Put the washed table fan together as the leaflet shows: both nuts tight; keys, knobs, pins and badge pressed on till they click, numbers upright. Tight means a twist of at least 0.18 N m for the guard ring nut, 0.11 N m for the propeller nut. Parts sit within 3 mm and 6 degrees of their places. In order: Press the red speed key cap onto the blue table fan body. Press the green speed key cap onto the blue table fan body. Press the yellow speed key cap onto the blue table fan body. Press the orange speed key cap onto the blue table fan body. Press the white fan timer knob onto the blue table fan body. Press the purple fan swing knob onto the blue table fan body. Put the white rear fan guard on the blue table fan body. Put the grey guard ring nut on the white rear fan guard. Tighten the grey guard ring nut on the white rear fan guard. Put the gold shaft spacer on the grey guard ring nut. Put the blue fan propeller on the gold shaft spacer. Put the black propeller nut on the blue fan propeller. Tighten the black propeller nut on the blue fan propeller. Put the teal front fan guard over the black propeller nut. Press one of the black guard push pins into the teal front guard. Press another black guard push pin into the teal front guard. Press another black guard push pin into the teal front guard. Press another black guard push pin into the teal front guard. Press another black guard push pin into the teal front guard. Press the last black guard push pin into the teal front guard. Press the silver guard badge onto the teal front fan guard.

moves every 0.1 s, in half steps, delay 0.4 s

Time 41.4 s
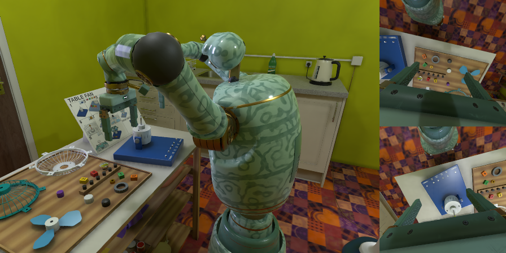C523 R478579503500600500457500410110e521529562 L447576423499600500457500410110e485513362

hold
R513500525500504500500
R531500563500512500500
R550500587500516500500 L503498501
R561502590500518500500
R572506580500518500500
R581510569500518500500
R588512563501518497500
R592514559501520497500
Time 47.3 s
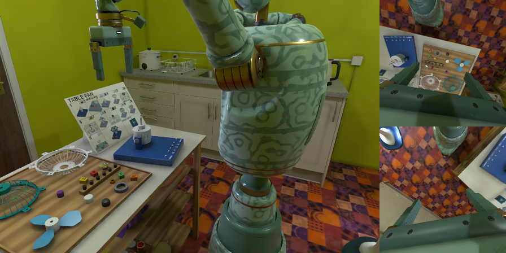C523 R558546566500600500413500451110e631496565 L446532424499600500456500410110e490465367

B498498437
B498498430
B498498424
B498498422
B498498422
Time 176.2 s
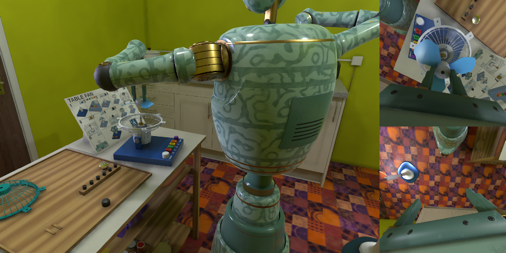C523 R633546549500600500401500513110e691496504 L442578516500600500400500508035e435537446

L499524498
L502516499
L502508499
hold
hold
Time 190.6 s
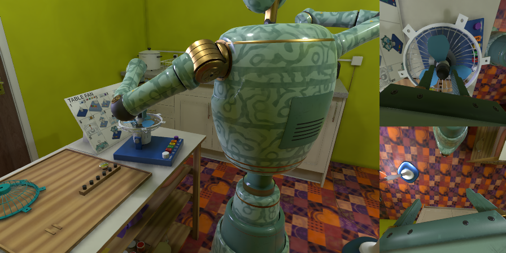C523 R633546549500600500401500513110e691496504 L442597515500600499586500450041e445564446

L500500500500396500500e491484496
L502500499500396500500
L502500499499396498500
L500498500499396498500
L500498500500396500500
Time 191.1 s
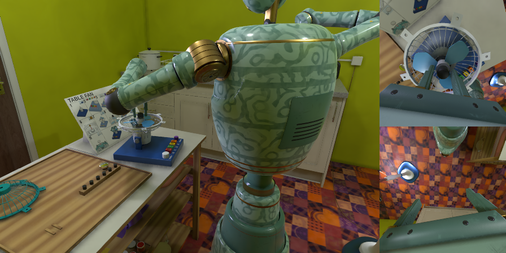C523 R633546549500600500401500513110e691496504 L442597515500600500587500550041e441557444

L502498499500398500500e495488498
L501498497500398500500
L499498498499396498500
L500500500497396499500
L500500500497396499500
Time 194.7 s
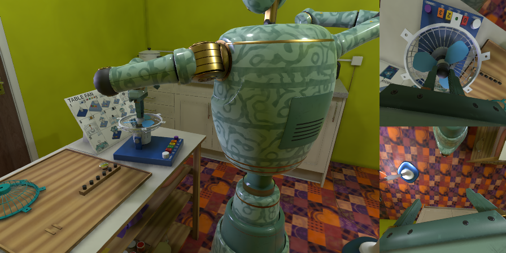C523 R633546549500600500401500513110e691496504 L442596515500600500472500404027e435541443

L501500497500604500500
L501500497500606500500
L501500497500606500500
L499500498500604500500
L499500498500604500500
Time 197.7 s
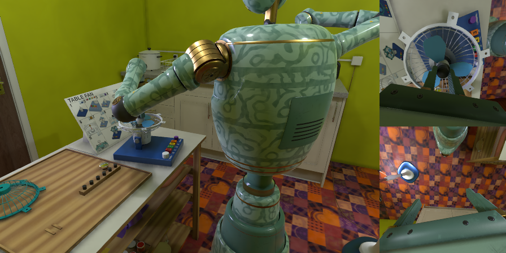C523 R633546549500600500401500513110e691496504 L442597515500600500571500429027e445565446

L501500502500476500500
L500500500500436500500
L500500500500406500500
L502500499500396500500e488480495
L502498499500396500500
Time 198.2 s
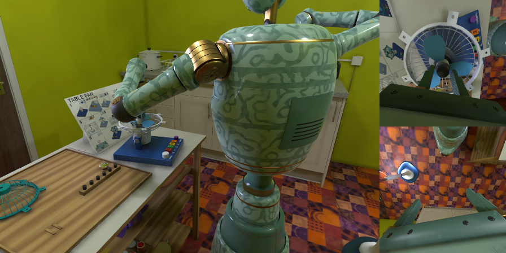C523 R633546549500600500401500513110e691496504 L442597514500600500572500431040e445564446

L500498500499396498500
L500498500499394498500
L500500500500396500500
L499500498500396500500e494486496
L501498497500396500500
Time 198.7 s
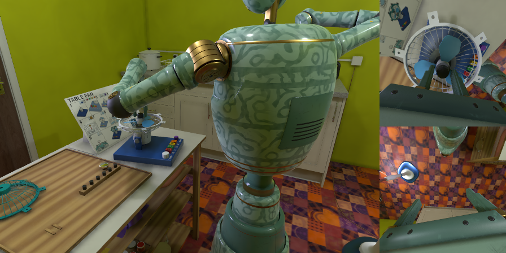C523 R633546549500600500401500513110e691496504 L442597514500600500600500500040e442560444

L502498499500396500500
L500500500499396498500
L500500500499394498500
L499498498497396499500
L500498500498396501500
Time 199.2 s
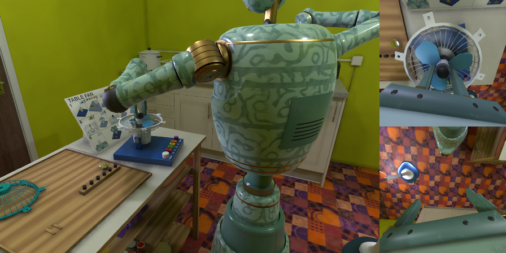C523 R633546549500600500401500513110e691496504 L442596514500600500548500588040e439553443

L502500499500396500500e497492499
L502500499500396500500
L500498500500396500500
L500498500500396500500
L500500500499396498500
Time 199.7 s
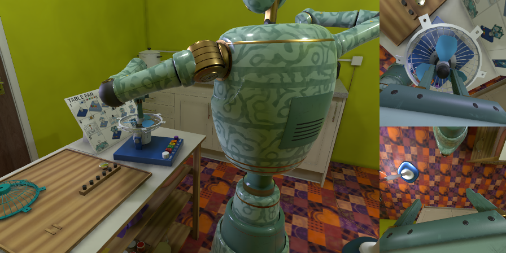C523 R633546549500600500401500513110e691496504 L442596515500600500464500593040e438549443

L499500498499396498500
L500498500500394500500
L502498499500396500500
L500498500500396500500
L499500498499396498500
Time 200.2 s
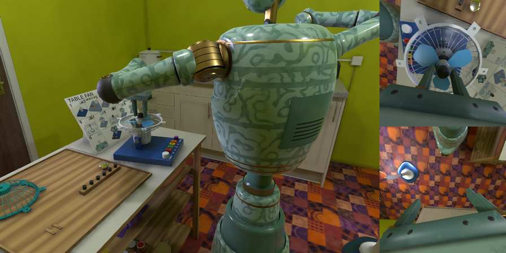C523 R633546549500600500401500513110e691496504 L442597515500600500401500514040e436546443

L500500500499396498500
L502500499500394500500
L502498499500396500500
L500498500500396500500
L500500500499396498500
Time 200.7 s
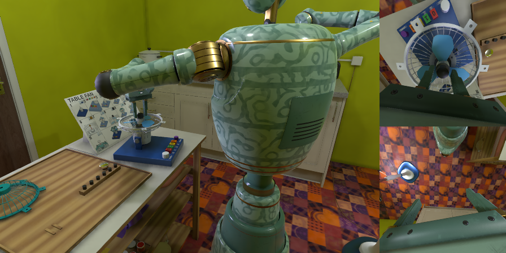C523 R633546549500600500401500513110e691496504 L442597514500600500432500427040e435542443

L499500498500418500500
L499498498500460500500
L500498500500490500500
hold
L502500499500500500500
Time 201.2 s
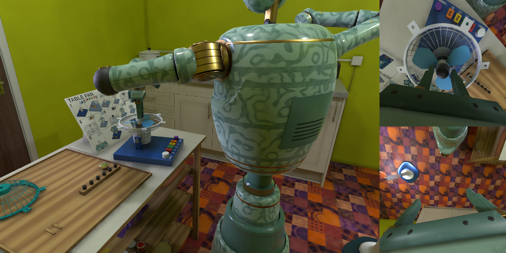C523 R633546549500600500401500513110e691496504 L442597515500600500512500401040e435540443

hold
hold
L500498500500500500460
hold
hold
hold
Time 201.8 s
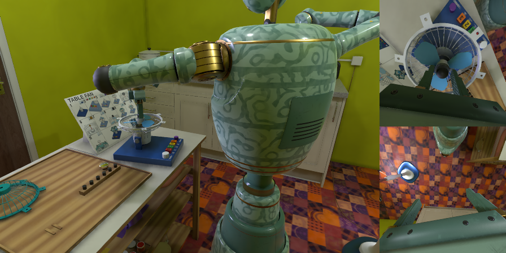C523 R633546549500600500401500513110e691496504 L442597514500600500530500405040e435539443

L501500497500524500500e502510499
L501500497500564500500
L502500499500594500500
L502500499500604500500
L502500499502606499500
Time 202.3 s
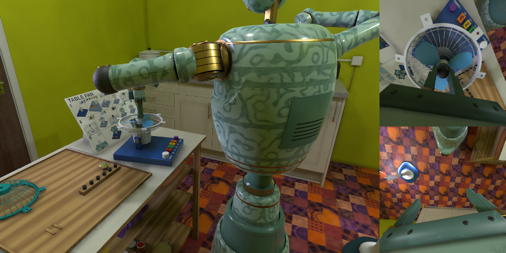C523 R633546549500600500401500513110e691496504 L442596515500600500530500405026e435539443

L502500499502606499500
L502500499502604499500
L501500497502604499500
L501500497502604499500
L501500497502606499500
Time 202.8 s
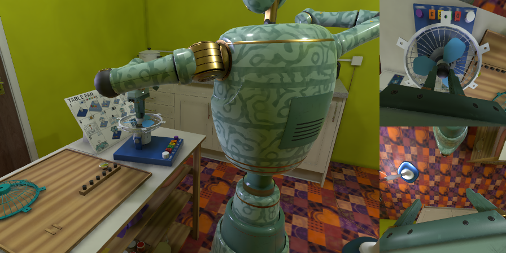C523 R633546549500600500401500513110e691496504 L442597515500600500454499411026e435542443

L502500499500604500500
L499500498500604500500
L499500498500606500500e505518502
L499500498500606500500
L499500498500604500500
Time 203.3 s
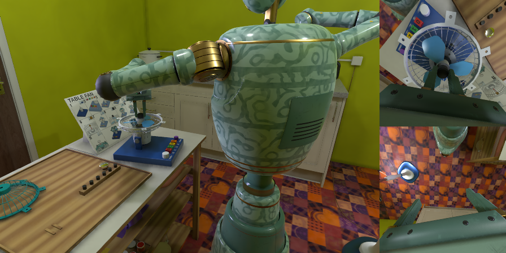C523 R633546549500600500401500513110e691496504 L442597515500600500400500498026e436545443

L499500498500604500500
L499500498500604500500
L499500498502604499500
L499500498502606499500e507520501
L499500498500606500500
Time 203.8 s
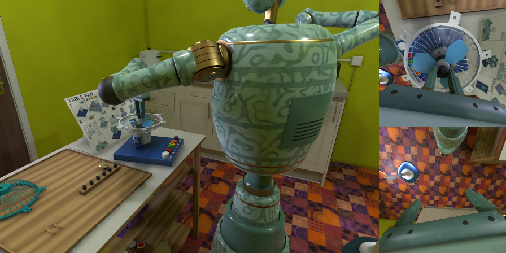C523 R633546549500600500401500513110e691496504 L442597515500600500434500575026e437549443

L500498500503604501500
L500498500503604501500
L499498498503604501500e510520502
L499498498502604499500
L499498498502606499500
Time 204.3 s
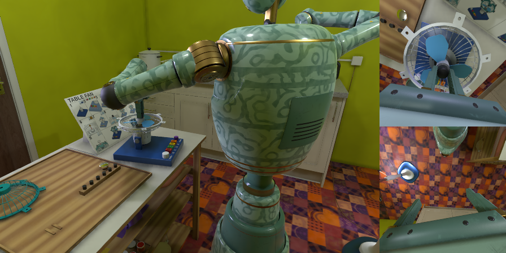C523 R633546549500600500401500513110e691496504 L442597515500600499533501594026e439553443

L500498500502606499500
L500498500502604499500e512524505
L499498498502604499500
L499498498502606499500
L499498498502606499500
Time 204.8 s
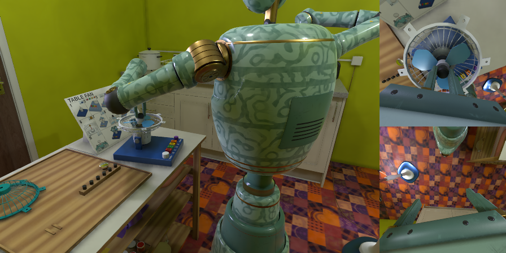C523 R633546549500600500401500513110e691496504 L442597515500600499593500536026e441557444

L499498498500580500500e514520506
L499498498500540500500
hold
hold
hold
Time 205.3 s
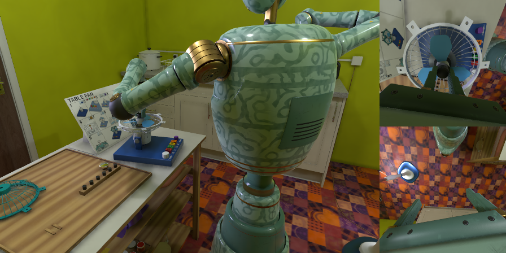C523 R633546549500600500401500513110e691496504 L442597515500600500577500437026e445564446

L499498498500500500514
hold
hold
hold
L500500500500476500500
